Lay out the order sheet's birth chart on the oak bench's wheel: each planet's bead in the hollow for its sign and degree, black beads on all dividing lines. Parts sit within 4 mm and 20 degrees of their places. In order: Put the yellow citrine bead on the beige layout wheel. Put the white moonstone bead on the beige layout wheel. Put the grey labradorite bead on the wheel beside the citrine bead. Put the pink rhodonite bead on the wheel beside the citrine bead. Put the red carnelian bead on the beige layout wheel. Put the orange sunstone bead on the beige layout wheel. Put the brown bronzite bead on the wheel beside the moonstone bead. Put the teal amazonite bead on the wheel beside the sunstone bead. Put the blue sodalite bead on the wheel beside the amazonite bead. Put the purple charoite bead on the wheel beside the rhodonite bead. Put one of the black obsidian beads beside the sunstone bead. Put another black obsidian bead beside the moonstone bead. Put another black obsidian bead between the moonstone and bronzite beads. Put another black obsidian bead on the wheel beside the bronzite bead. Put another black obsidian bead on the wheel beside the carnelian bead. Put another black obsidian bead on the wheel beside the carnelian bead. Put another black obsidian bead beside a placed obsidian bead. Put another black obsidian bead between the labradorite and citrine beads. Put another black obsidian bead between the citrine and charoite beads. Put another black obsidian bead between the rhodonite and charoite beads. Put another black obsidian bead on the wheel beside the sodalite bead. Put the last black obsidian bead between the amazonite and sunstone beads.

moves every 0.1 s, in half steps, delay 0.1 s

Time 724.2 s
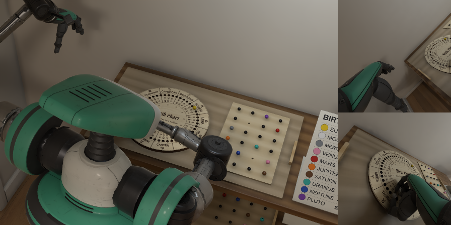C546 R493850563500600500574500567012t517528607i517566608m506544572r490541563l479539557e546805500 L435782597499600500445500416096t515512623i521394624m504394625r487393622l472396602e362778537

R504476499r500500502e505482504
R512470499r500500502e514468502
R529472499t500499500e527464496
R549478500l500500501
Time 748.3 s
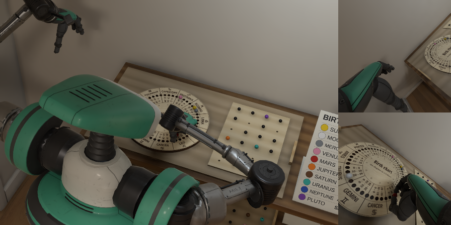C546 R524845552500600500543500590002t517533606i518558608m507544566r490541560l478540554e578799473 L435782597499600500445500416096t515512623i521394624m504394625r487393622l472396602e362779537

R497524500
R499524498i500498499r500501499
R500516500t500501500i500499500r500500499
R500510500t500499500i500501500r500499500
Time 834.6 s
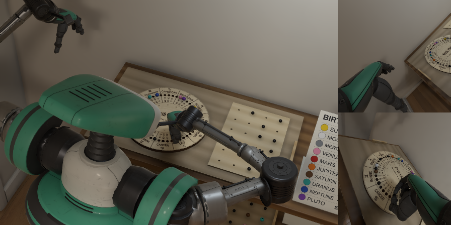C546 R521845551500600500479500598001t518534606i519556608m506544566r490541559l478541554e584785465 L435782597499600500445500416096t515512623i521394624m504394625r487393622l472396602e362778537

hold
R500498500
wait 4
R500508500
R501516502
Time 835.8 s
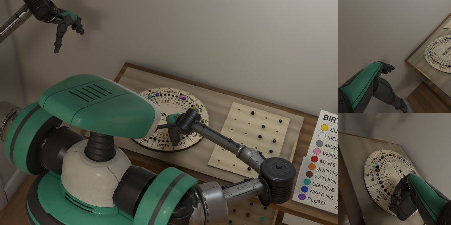C546 R520849551500600500479500598001t518534606i519556608m506544566r490541559l478541554e584787466 L435782597499600500446500416096t515512623i521394624m504394625r487393622l472396602e362778537

Rt500498500
Rt500498499i500502499
Rt500497500i500503500
Rt500495500i499507500m500500501r500500501l500500501
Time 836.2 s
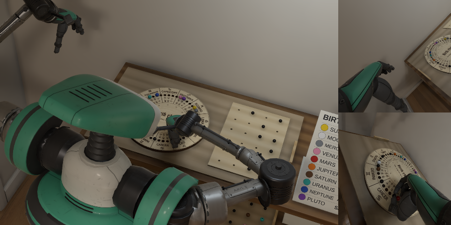C546 R520850551500600500479500598003t518532606i519557608m506544566r490541559l478541554e583788466 L435782597499600500445500416096t515512623i521394624m504394625r487393622l472396602e362778537

Ri499508500m500499504r500500502l500500502
Rt500498500m500500506r500500503l500500503
Rm500500506r500500503l500500502
R500494500m500500504r500500503l500500502
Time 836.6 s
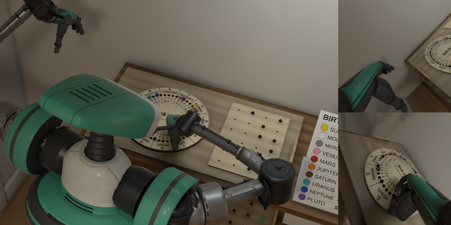C546 R520850551500600500479500598011t518528606i518565608m506544570r490541561l478541556e583788466 L435782597499600500445500416096t515512623i521394624m504394625r487393622l472396602e362778537

R502484499
R504474499m500500501r500500502
R512468504500502500500r500500502l501500501
R525470512500506500500e504480495
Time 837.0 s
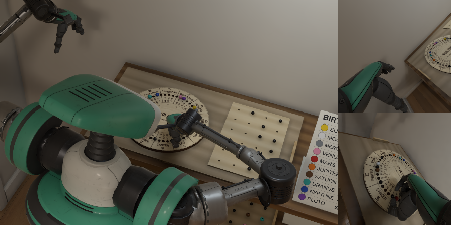C546 R521848551500600500479500598012t518528606i518566608m506544573r490541564l478541557e584787465 L435782597499600500445500416096t515512623i521394624m504394625r487393622l472396602e362778537

R545478522500510500500m500500501r500499501l500499501e504482492
R566488532498514501500r500499501l500499501e505490489
R585494541498518501500e503496490
R597498544500520500500e503498493
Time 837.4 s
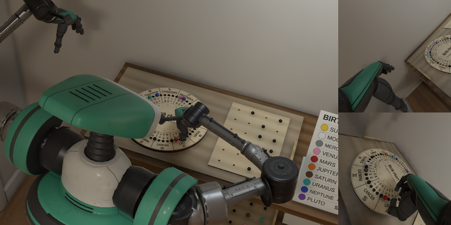C546 R531843557500600500486500599012t518528606i518566608m506544574r490540566l478540559e585784463 L435782597500600500445500416096t515512623i521394624m504394625r487393622l472396602e362778537

R601498546500520500500l501499501e502500496
R602498548500520500500e500502503
R600498549502520499500e497502510
R599498548502522499500e495502513
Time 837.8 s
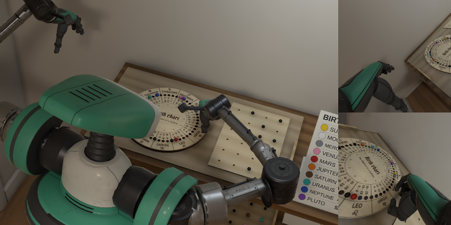C546 R549843565500600499498501600012t518528606i518566608m506544574r490540566l479539560e585784464 L435782597499600500446500416096t515512623i521394624m504394625r487393622l472396602e362779537

R601498546502522499500e491502519
R599498548501522502500e488502525
R601498546501520502500
R598504546502520499500
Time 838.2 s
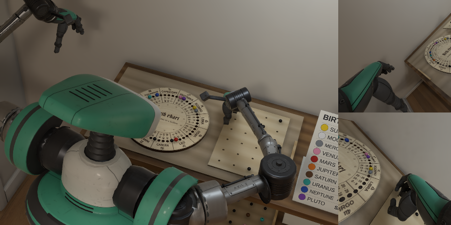C546 R569843575499600500513500599012t518528606i518566608m506544574r490540566l479539560e583784467 L435782597500600500445500416096t515512623i521394624m504394625r487393622l472396602e362778537

R593506545502520499500
R578512538502516499500
R558514527502512499500
R538514520500508497500
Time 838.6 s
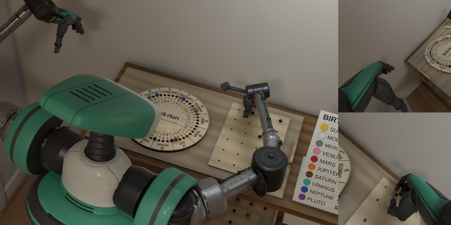C546 R588844583499600500526501597012t518528606i518566608m506544574r490540566l479539560e579787475 L435782597499600500446500416096t515512623i521394624m504394625r487393622l472396602e362779537

R522510511500506497500
R512506506
R505502504
R501500502
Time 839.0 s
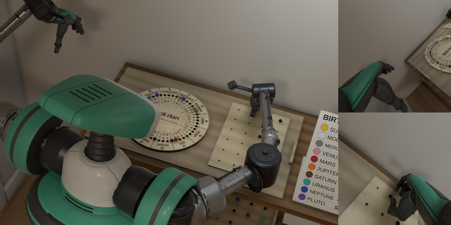C546 R594847586500600500530500595012t518528606i518566608m506544574r490540566l479539560e576788479 L435782597499600500445500416096t515512623i521394624m504394625r487393622l472396602e362779537

hold
hold
hold
R497508500
R496516498
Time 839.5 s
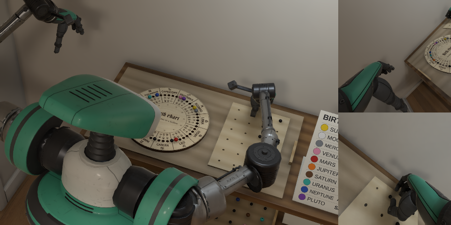C546 R594847586500600500530500595012t518528606i518566608m506544574r490540566l479539560e576788479 L435782597499600500445500416096t515512623i521394624m504394625r487393622l472396602e362779537

R496524498
R500522500t500503500i500497500
R500518500t500505500i501495500
R500510500i501495500
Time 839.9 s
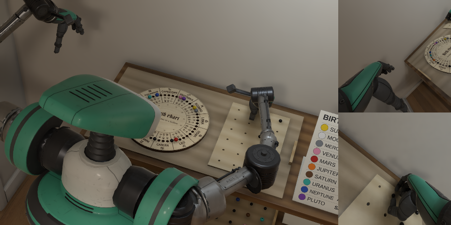C546 R593851586500600500530500595010t518529606i518565608m507544574r490540566l479539560e576790480 L435782597499600500446500416096t515512623i521394624m504394625r487393622l472396602e362779537

R500504500i501495500
Ri500495500
Rt500501500i500495500
Rt500502500i500495500
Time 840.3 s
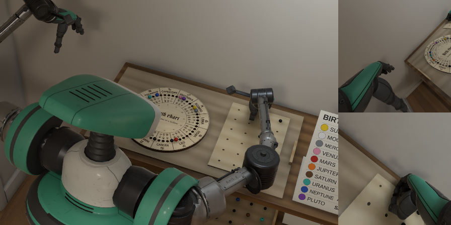C546 R593852586500600500530500595003t518533606i518558608m507544574r490540566l479539560e575791480 L435782597499600500445500416096t515512623i521394624m504394625r487393622l472396602e362779537

Rt500503500i500499500
Rt500500499i500498499
Rt500502498i501497497m500500498r500501498l500501498
Rm500500497r500500497l501500497
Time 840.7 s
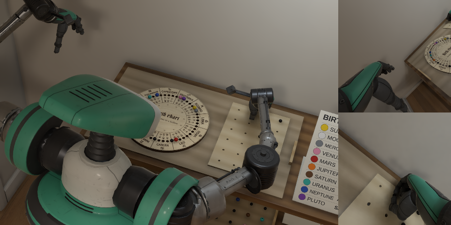C546 R593852586500600500530500595001t517534606i518557608m507544574r490540566l479539559e575791480 L435782597499600500445500416096t515512623i521394624m504394625r487393622l472396602e362779537

Ri501496499
R499492498m500500497r500500497l500500497
R499480498i500497499m500500497r500500497e503484500
R496468498m500500497l500501498
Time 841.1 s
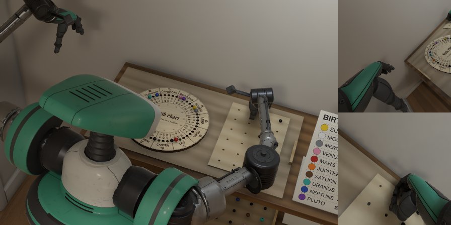C546 R593852586500600500530500595001t517534606i519556608m507544571r490540563l479539556e575791480 L435782597499600500445500416096t515512623i521394624m504394625r487393622l472396602e362779537

R488460494m500500497r500501498l500501498
R474464487500502500500
R458472478
R439486469498502501500m500500499r500501498
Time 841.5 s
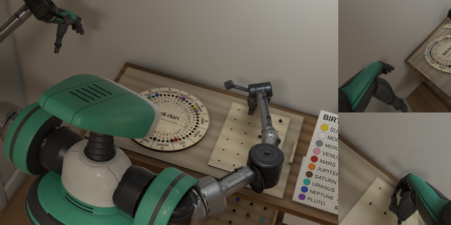C546 R590845584501600500531500595000t517534606i519556608m507544567r490541560l478540554e577786477 L435782597499600500445500416096t515512623i521394624m504394625r487393622l472396602e362778537

R421494460498504501500
R407498455e519486467
R403498453500504500500e515484472
R403500453500504500500e509488481
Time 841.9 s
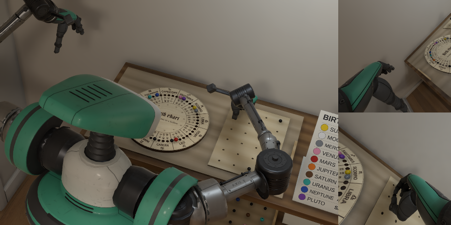C546 R574843577500600500533499594000t517534606i519556608m507544567r490542559l478540554e581784471 L435782597499600500446500416096t515512623i521394624m504394625r487393622l472396602e362778537

R403500453498504501500e505492487
R403502453498504501500e503496493
R403502453497504500500e500498500
R406502453497504500500e497500507
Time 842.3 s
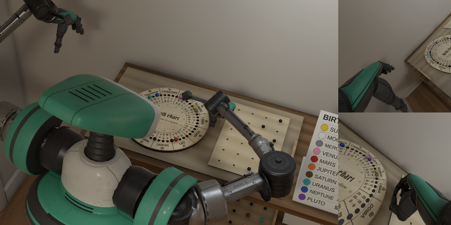C546 R554843567500600501536499593000t517534606i519556608m507544567r490542559l478540554e583782467 L435782597499600500445500416096t515512623i521394624m504394625r487393622l472396602e362778537

R411504457498504501500e493500515
R426508464
R442508473
R462506480
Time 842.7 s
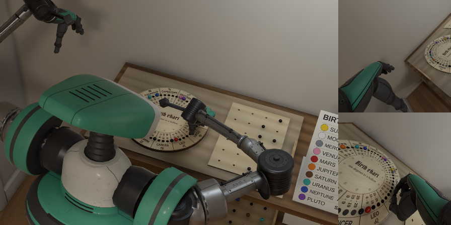C546 R538844559500600501538499592000t517534606i519556608m507544567r490542559l478540554e582782469 L435782597499600500446500416096t515512623i521394624m504394625r487393622l472396602e362778537

R478504489500502500500
R489502495
hold
R499500498
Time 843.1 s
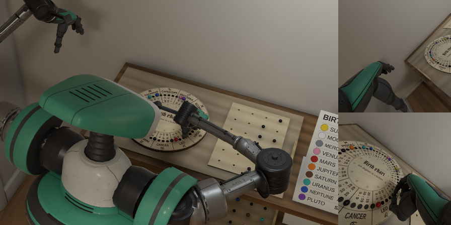C546 R534845557500600501539499592000t517534606i519556608m507544567r490542559l478540554e581783471 L435782597499600500445500416096t515512623i521394624m504394625r487393622l472396602e362778537

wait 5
R500506500
R500514500
R500522500
R500524500t501501500
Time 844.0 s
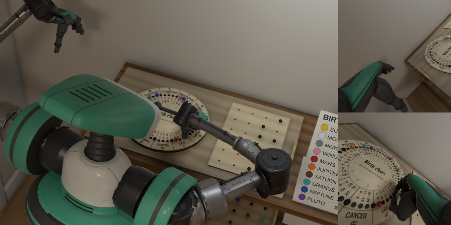C546 R534846557500600500539500592000t517534606i519556608m507544567r490542559l478540554e581784471 L435782597499600500445500416096t515512623i521394624m504394625r487393622l472396602e362778537

R500518500t500501500i500499500
R500510500t500499500i500501500
Ri500502500
Rt500498499i500502499
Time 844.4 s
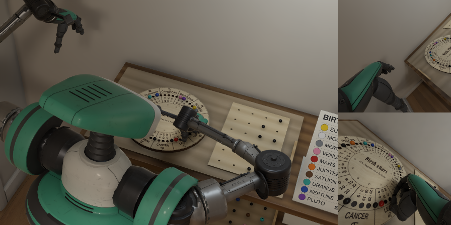C546 R534850557500600500539500592001t518534606i518556609m507544567r490542559l478540554e581786471 L435782597499600500446500416096t515512623i521394624m504394625r487393622l472396602e362778537

Rt500497500i500502500
Rt500494500i499507500m500500501r500500501l500500501
Ri499507500m500500504r500500503l500499502
Rt500498500m500500506r500500504l500499504
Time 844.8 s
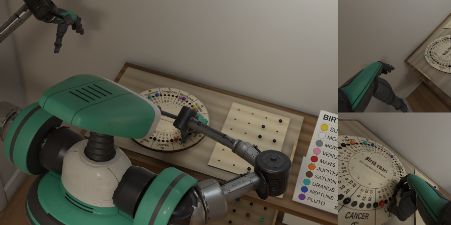C546 R534850557500600501539500592006t518530606i518560608m507544567r490542559l478540554e581786471 L435782597499600500446500416096t515512623i521394624m504394625r487393622l472396602e362778537

Rl501499504
R502494499m500500504r500500502l501500503
R502486499r500500502
R504476499l500500501e502482496
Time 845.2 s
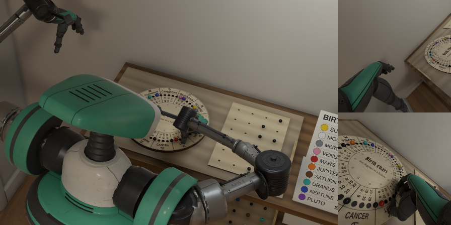C546 R534850557500600500539500592011t518528606i518565608m507544573r490542563l479539558e581786471 L435782597499600500445500416096t515512623i521394624m504394625r487393622l472396602e362778537

R513468501r500500502l500500501
R532470500500504500500r500499501
R553478499500506500500r500499501
R579488501498510501500r500499501
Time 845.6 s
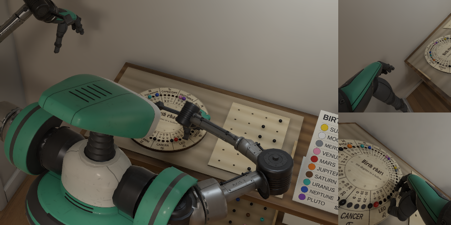C546 R536845557500600501539499592011t518528606i517565608m507544574r490541565l479539559e582782469 L435782597500600500445500416096t515512623i521394624m504394625r487393622l472396602e362778537

R602494502500512500500
R616498502500514500500e516496457
R620498501500514500500e515494458
R620498501500514500500e510496466
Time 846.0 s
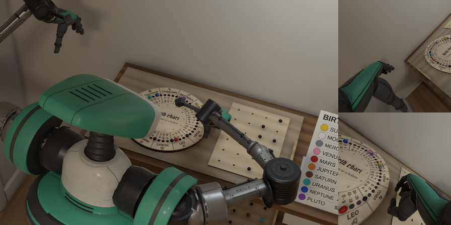C546 R555843557500600500547500589011t518528606i517565608m507544574r490540566l479539559e586782461 L435782597499600500446500416096t515512623i521394624m504394625r487393622l472396602e362778537

R620498501500514500500
R616502502500514500500
R609506502502514499500
R593510501502512499500
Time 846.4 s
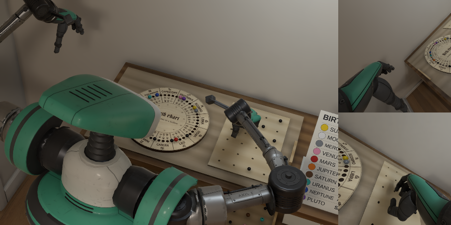C546 R579843558499600500555501584011t518528606i517565608m507544574r490540566l479539559e587782455 L435782597500600500445500416096t515512623i521394624m504394625r487393622l472396602e362778537

R572514501502510499500
R547512501500506500500
R527510500
R513504501e500494503
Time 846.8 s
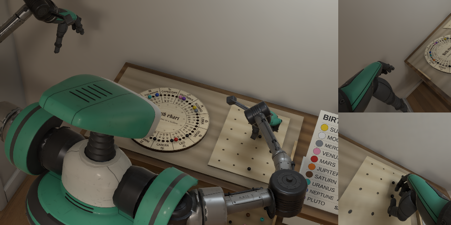C546 R595846558499600500561500580011t518528606i517565608m507544574r490540566l479539559e588784454 L435782597499600500445500416096t515512623i521394624m504394625r487393622l472396602e362778537

R504502499502502499500
hold
hold
R500500500
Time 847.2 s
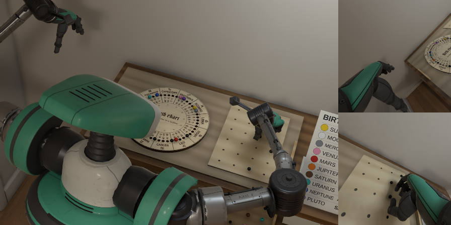C546 R596847558500600500561500579011t518528606i517565608m507544574r490540566l479539559e588783454 L435782597499600500446500416096t515512623i521394624m504394625r487393622l472396602e362779537

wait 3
R498506501
R497516502
R496524501
R497524500t500502500i500497500
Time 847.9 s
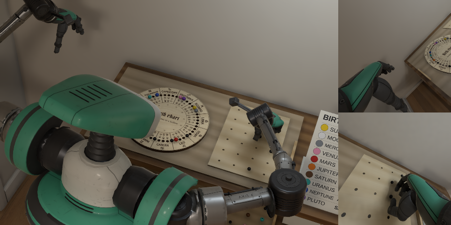C546 R596848558500600500561500579011t518528606i517565608m507544574r490540566l479539559e587784454 L435782597499600500445500416096t515512623i521394624m504394625r487393622l472396602e362779537

R500518500t500505500i501495500
R502512499
Ri501495500
Ri500495500
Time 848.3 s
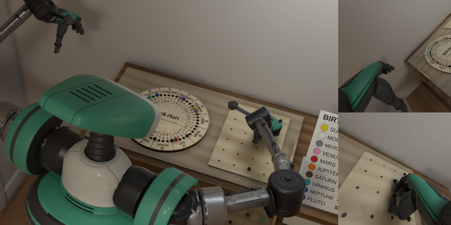C546 R596852558500600500561500579005t518532606i518561608m507544574r490540566l479539559e587785455 L435782597499600500445500416096t515512623i521394624m504394625r487393622l472396602e362779537

Rt500501500i500495500
Rt500502500i501495500
Rt500501500i500499499
Rt500501499i500498498m499500499r500500499l500500499
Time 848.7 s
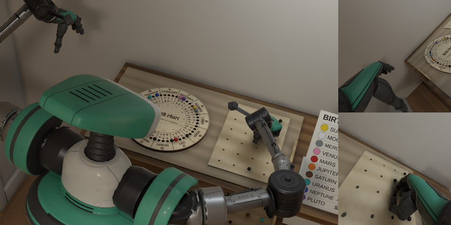C546 R596852558500600500561500579001t518534606i518557608m507544574r490540566l479539559e587785455 L435782597499600500445500416096t515512623i521394624m504394625r487393622l472396602e362779537

Rt500502499i500497498m500500497r500500497l500500497
Rt500503499
Rm500500497r500500497
R500492500m500500497r500500497l501501498
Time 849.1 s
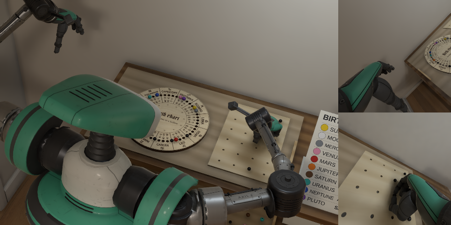C546 R596852558500600500561500579001t518534606i519556608m507544572r490540563l478539557e587785455 L435782597499600500445500416096t515512623i521394624m504394625r487393622l472396602e362779537

R500480500i501497499m500500497l501501498
R496468501t501503498m500500497r500501498l501501498
R487462502
R471464503500502500500
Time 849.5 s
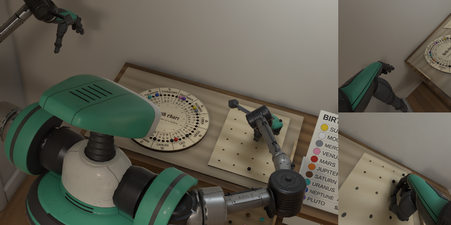C546 R596849558500600500561500579001t518534606i519556608m507544568r490540561l479540555e587784454 L435782597499600500445500416096t515512623i521394624m504394625r487393622l472396602e362779537

R454474508497506500500t500503499i500496499m500500499r499501499l500500499
R432484514499508498500e492488527
R412492518500510500500e489490540
R399498517500512500500e484494548
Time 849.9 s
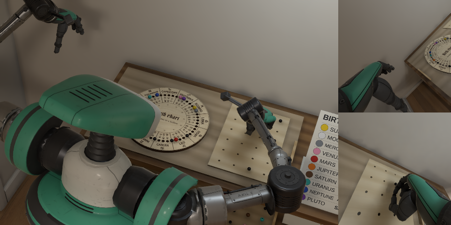C546 R587844560500600500564500577000t518534606i519556609m507544567r490542560l479541554e587782457 L435782597499600500446500416096t515512623i521394624m504394625r487393622l472396602e362778537

R395502517498512501500e480498555
R396500519500512500500
R396500519498512501500
R399500520498512501500
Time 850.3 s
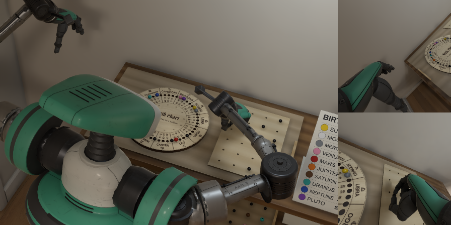C546 R567843563500600501570500571000t518534606i519556609m507544567r490542559l479541554e583782467 L435782597499600500446500416096t515512623i521394624m504394625r487393622l472396602e362779537

R405504518500510500500
R420506515500508500500e465500554
R438506509500506500500
R460504506500506500500
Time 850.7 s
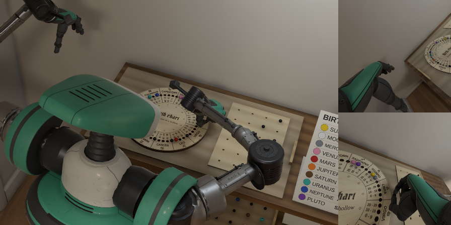C546 R548844567500600500575500566000t518534606i519556609m507544567r490542559l479541554e576783479 L435782597499600500445500416096t515512623i521394624m504394625r487393622l472396602e362778537

R475506503
R488502504
hold
hold
